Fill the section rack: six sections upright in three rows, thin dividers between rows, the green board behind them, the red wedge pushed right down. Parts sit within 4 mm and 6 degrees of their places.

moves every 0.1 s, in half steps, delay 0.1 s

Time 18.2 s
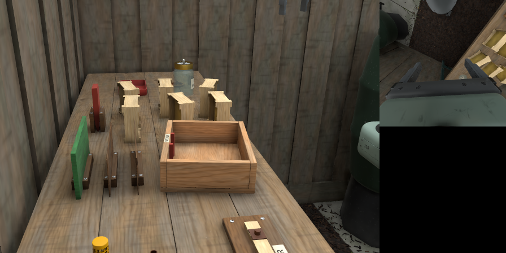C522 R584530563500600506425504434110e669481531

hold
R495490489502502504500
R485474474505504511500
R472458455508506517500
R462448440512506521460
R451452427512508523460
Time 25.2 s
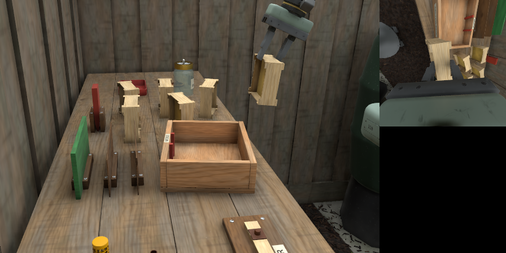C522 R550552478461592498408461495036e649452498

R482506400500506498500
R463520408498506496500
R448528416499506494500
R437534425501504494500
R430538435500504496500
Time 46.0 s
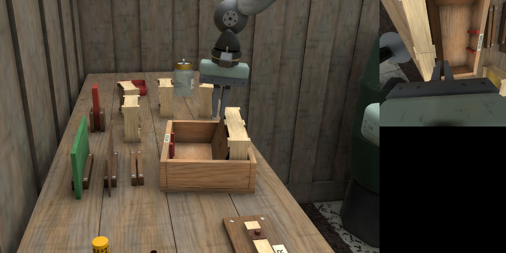C522 R517580462491600500400491502007e597470456

R446482541499496508500
R426496555499496512540
R415504560499494512540
R413504559499494512540e449536529
R413502559499494514515e451538531
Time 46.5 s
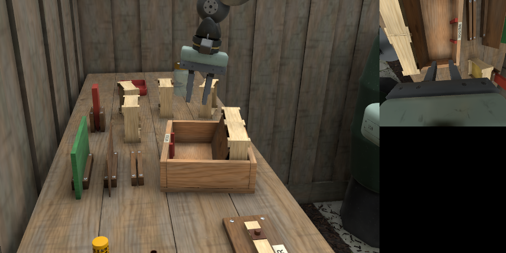C522 R499577475483599499401483498054e586477463

R413502561499494514500e452540537
R415502562499494514500
R415504560499494514500
R415504560499496512500
R418502558499496512500
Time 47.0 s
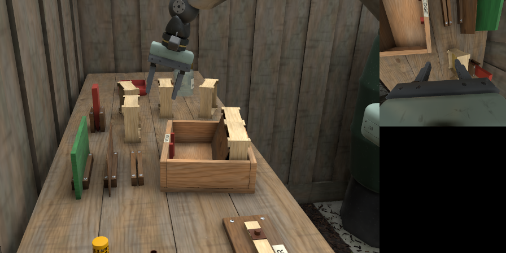C522 R478578490473596496404472493060e576486472

R431502549499496512500
R446502537499496510500
R468500521
hold
hold
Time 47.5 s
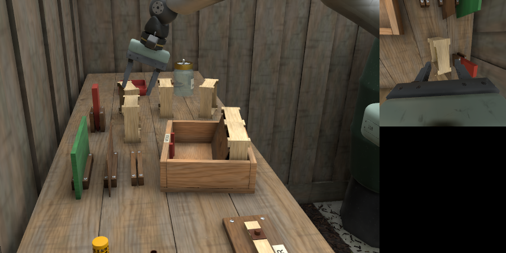C522 R462579502465594495407465490060e567499483

hold
R492516497
R486532497500500502500
R484540496
R486536497500500502495
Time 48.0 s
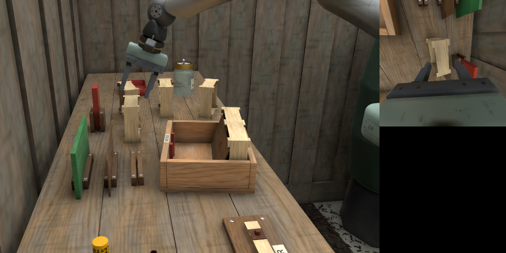C522 R460583502465593494407464490060e565503483

R488528497
R494520499500500500492
R496508500
R498504500
hold
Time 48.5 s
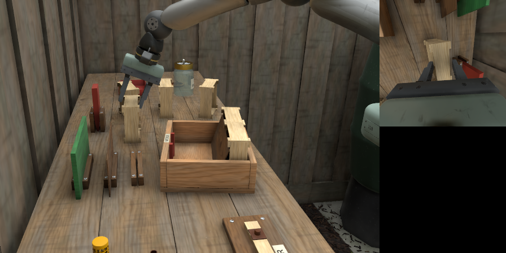C522 R458589501464593494407464490047e563507483

R500500500500500500483
R500500500
hold
hold
R502498498
R509482489
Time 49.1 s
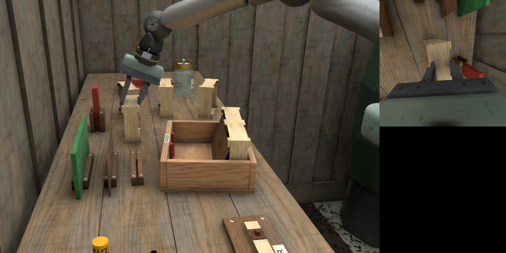C522 R458589501464593494407464490035e563507483

R518464478e517464476
R530444467500502500500
R537434456500504500500
R541430450500504500500
R546436442500504498500
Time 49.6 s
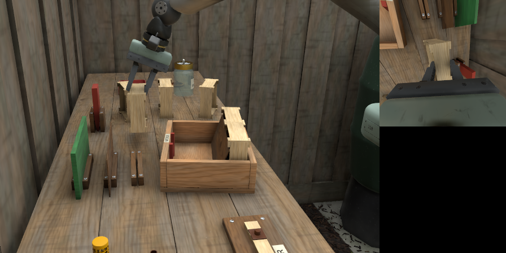C522 R466574491463593495407463492035e572491475

R551450435500506498500
R554464427500506498500
R556482421500506500500
R556494421500506500500e549464449
R557500419500506498500e545470450
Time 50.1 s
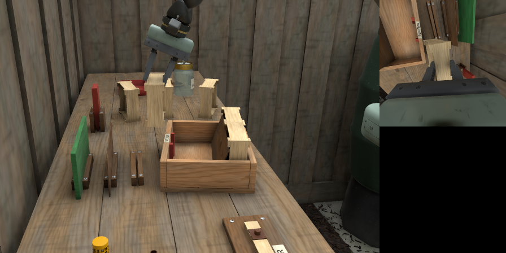C522 R481566471463593497407463498035e586478462

R557502419500506498500e545474454
R558504422e549474457
R562506424500504500500e548476461
R564506428e550476467
R565508436e549480471
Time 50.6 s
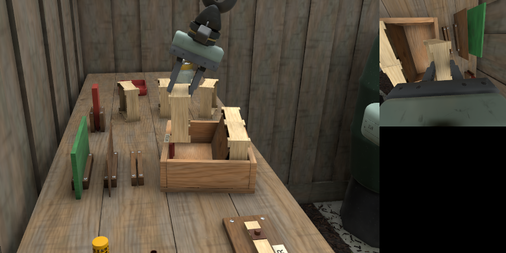C522 R497567450463593499407463501035e599470451

R557506450
R544504462500502500500
R524504480
hold
hold
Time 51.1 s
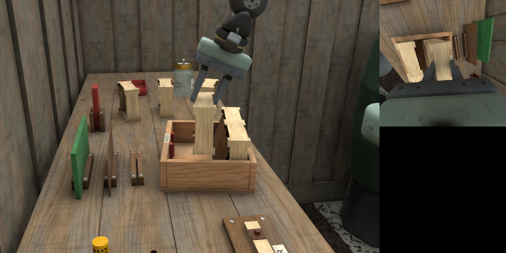C522 R507568441463593499407463502035e606468447

hold
R502514500500500498500
R502532500
R500550500
R500560498
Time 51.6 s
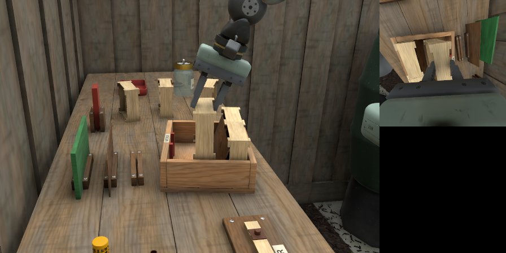C522 R507574441464593499407464502035e603470446

R504556498
R512544497
R518526498
R522516496
R523506494
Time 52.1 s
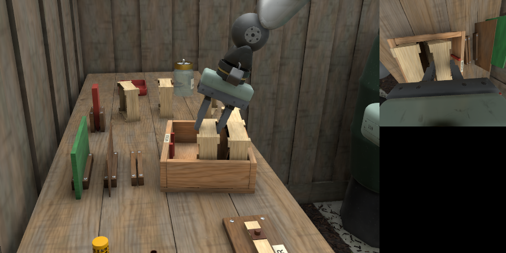C522 R510585441464593499407464502035e600472445

R519502496
R510500497
R504502496
R502504498
R502506498498500498500
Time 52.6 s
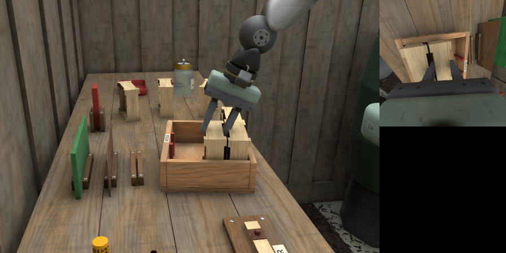C522 R513585440464593500407464502035e602471445

hold
hold
hold
R502502498500500498510
R502502498500500498504
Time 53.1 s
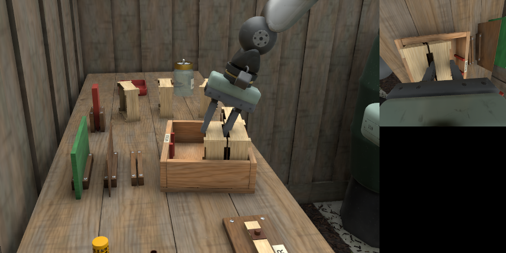C522 R513586440464593499407464502036e602471445

R504502498
hold
R502496500
R506488501
R510478501
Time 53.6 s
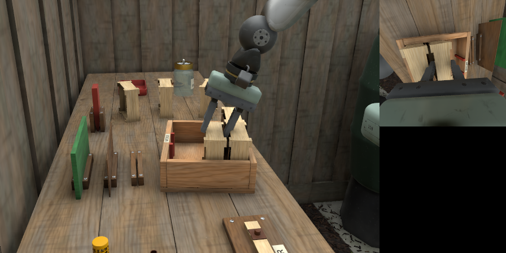C522 R514585440464593499407465502039e603470445

R512468499
R513462513e527480509
R512462537500502500500e526478521
R511470566500504500500e516478536
R507482591500506498500e505480545
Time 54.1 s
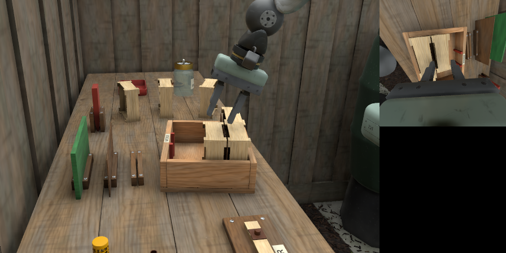C522 R517575448464593500407464504039e610465450

R503488607500506498521e497484548
R501490611500506498500
R501492611502506500500
R501494611502506500500
R503496611502506498500
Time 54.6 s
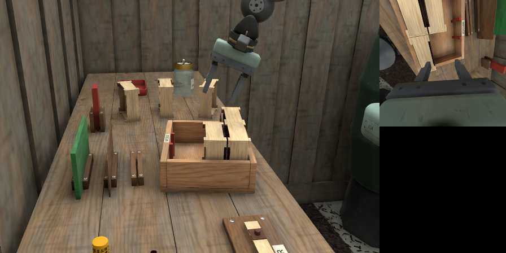C522 R518573478465594502407465509060e608461464

R502498613500506498500
R503500611500508498500
R503504611502508498500e480506536
R501506609502506498500e476510536
R501510611502506500500e476512542
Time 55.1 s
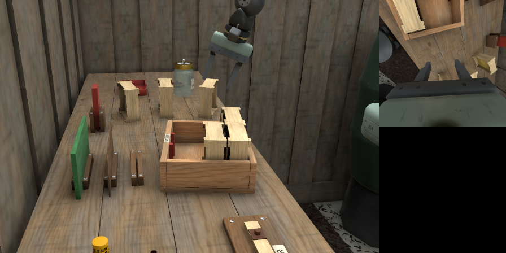C522 R519573505467594505407467514060e605462474

R502512613500506500500e473516545
R503514609500506498500e471518547
R501514609502506498500e471520549
R503514609502506500500e473522549
R502512597502506500500e475522546
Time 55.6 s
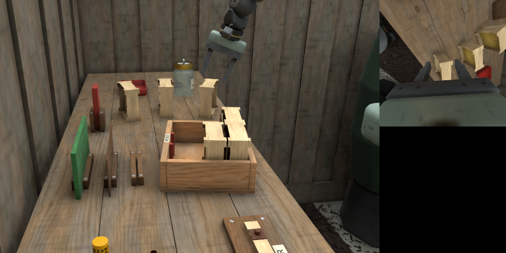C522 R519577536469595507407468519060e597466487

R502510579500506498500
R501506550500504500500
R502504522
hold
hold
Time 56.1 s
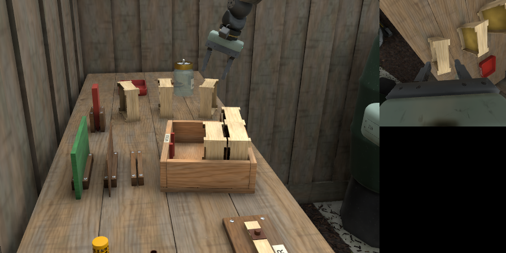C522 R520579550469595509408468522060e593470496

hold
R494514501
R488532503
R485540505
R486536503502500500494
R492528503
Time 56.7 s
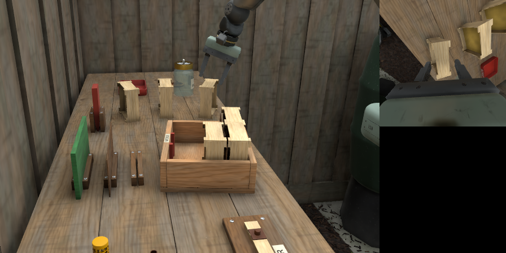C522 R518585551469595509408468522060e589475498

R494518501500500500493
R498510502
R498504500
hold
R500500500500500500483
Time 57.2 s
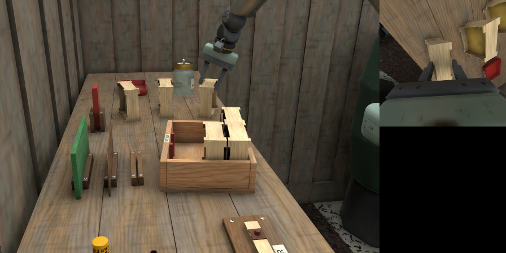C522 R516589551469595509408468522047e587476499

R500500500
hold
hold
R500498496
R498490480500498500500
R498480458
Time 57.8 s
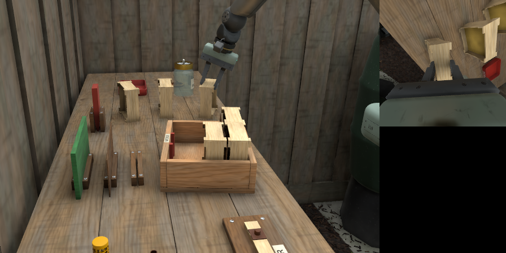C522 R516589551469595509408468522035e587476499

R499472436500496500500
R496464419500492500500e522474446
R495460411500492500500
R495460407500494500500
R495460409500494500500
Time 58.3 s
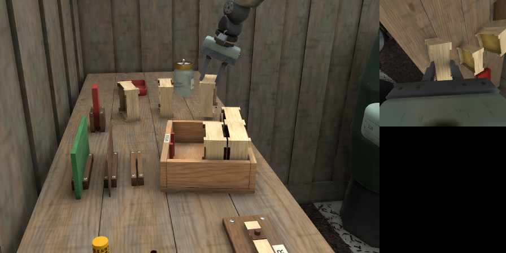C522 R515579530468594508407467516035e593470487

R495460407500492498500
R493460407500490498500
R489462408500490500500
R485464408500490500500
R484468406498488500500e518494462
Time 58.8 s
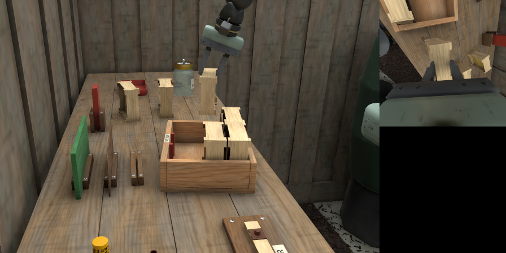C522 R513568503468595505406468508035e603463473

R488478402498490500500
R494492401500492500500
R500506403
R505516408
R508518424
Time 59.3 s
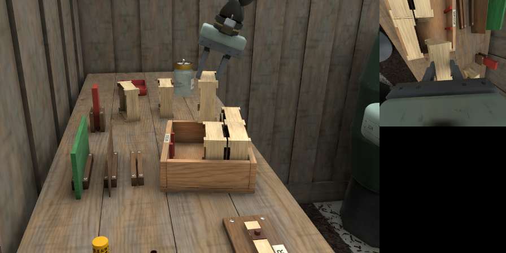C522 R511566479468595503405468502035e606463465

R506512444
R503506470
hold
hold
hold
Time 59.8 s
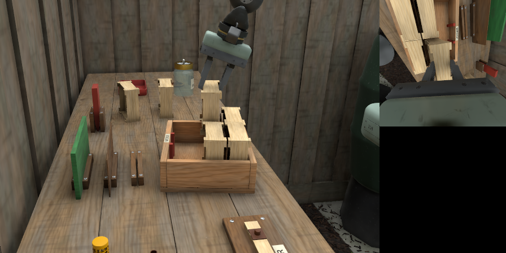C522 R512568468468595503405468502035e607463459

R500502498
R499504494
R499508494
R500512498
R502520500
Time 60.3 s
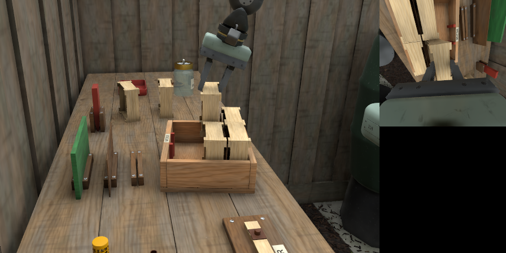C522 R512570467468595503405468502035e606464459

R500530500
R500542500
R500552500e475518493
R500550500e475518493
R502542500e480514498
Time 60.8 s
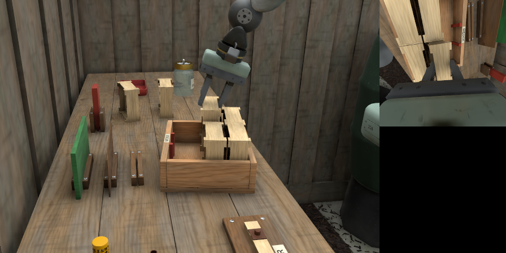C522 R512580468468595503405468502035e601467458

R508526501e490506501
R510514501498500500500e498500502
R508504499
hold
R502502498
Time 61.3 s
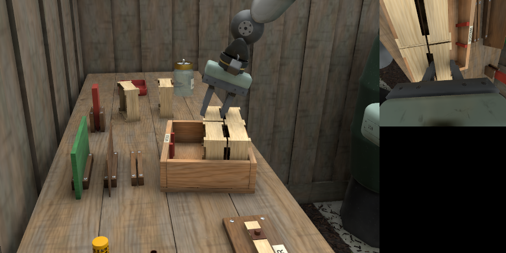C522 R514585468468595502405468502035e599468458

R500504500
hold
hold
R502502500500500500510
R502502500500500500504
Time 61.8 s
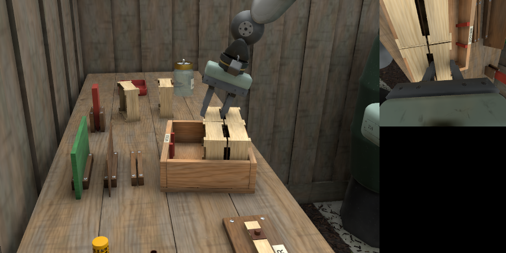C522 R514586467467595502405467502037e599469458

R502500500
R504496500
R506482499
R510470499
R508464499
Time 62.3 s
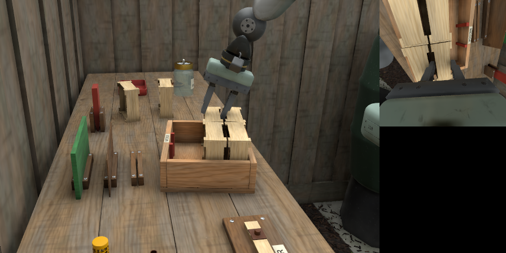C522 R515582467468595502405468502039e602467458

R490466495500498500500
R467474489500496498500
R437490486500496498500
R415506481500494498487
R406512478500492498500
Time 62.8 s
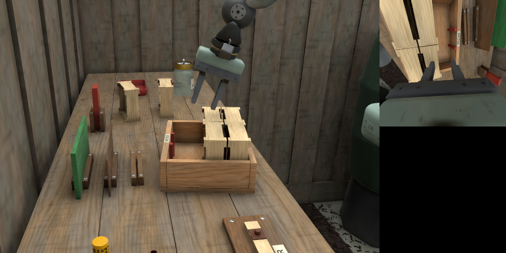C522 R503577464469595501405469499038e596471457

R404512478498492498500e431558489
R406512478498492500500e433564491
R404512478500492500500
R406510480500494498500
R406510480498494498500
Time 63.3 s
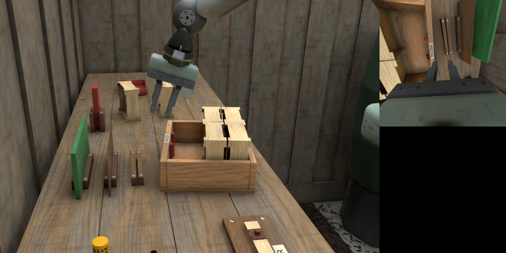C522 R480580459471596499405471492026e581485455

R406512478498492500500
R410510481498492500500
R425506484
R445504488500496502500
R471502491
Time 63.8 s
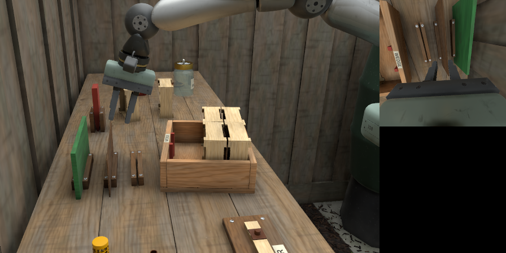C522 R456583454473596496405473487026e562516461

hold
hold
hold
R496514500
R492528499
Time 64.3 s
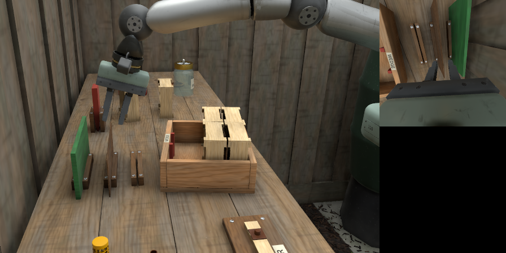C522 R454584453472596496405472486026e561518461

R488538499498500498500
R488534497498500500496
R492528497500500500500
R496514498500500500492
R498508500
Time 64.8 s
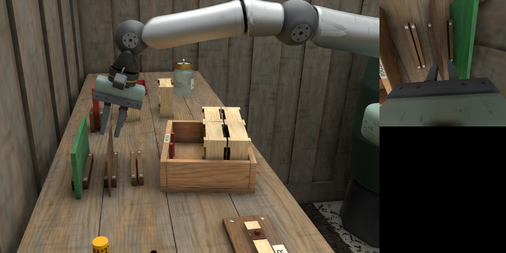C522 R452592453473596496405473486014e558527463

R498504500
hold
hold
R500500502500500500485
hold
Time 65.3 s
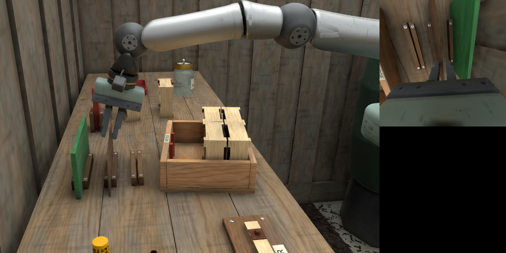C522 R452593453473596495405473486004e558528463

R498500500
hold
hold
R498494500
R500486500
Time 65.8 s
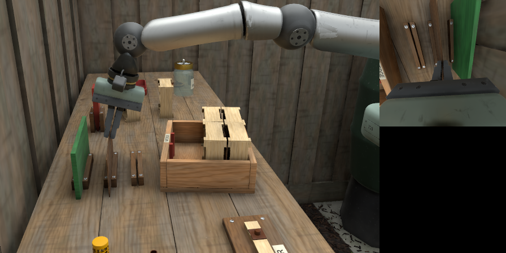C522 R452593453474596496404474486004e558529463

R502480500
R502480500
R506482501
R510482501
R516482502
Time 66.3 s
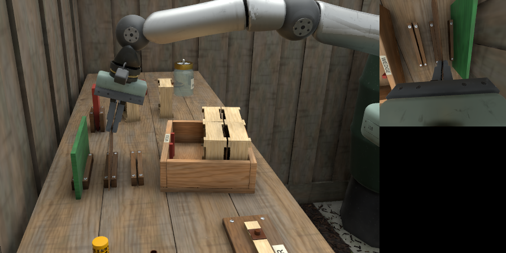C522 R454588453474596496405474486003e560521462

R518484502
R514488499
R512488501
R522482504500502498500e516466486
R534470505498504496500
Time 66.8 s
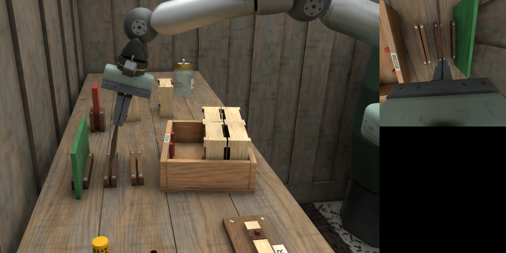C522 R459584454474596496404473487001e564511459

R551460509499506492500
R567456517499508490500
R581456518497508490500
R586462523497508488500
R588470525497508486500
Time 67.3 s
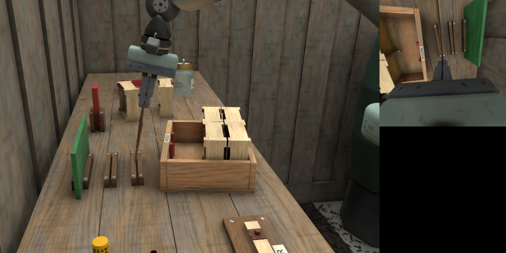C522 R478573458481598495402481494001e576490458

R588478523497508486500
R589486519497508488500e552444499
R587496515499508490500
R574504506499506492500
R554508502
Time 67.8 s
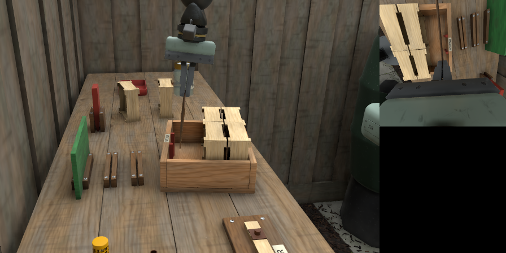C522 R501570463490599494400490502001e589475459

R528506501
R508502499
R498500500500500498500
hold
R500500500
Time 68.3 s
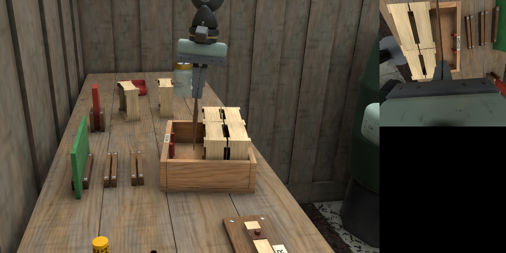C522 R504571463492599494400492502001e591474459

R500502500
R500512500
R500522500500500502500
R502520504
R501514508
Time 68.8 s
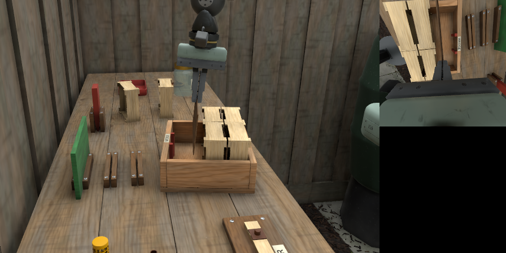C522 R504574463491599494400491502001e590474459

R499510506502500500500
R500508502504500498500
R500512498508502499500
R499518494510502501500
R499528494
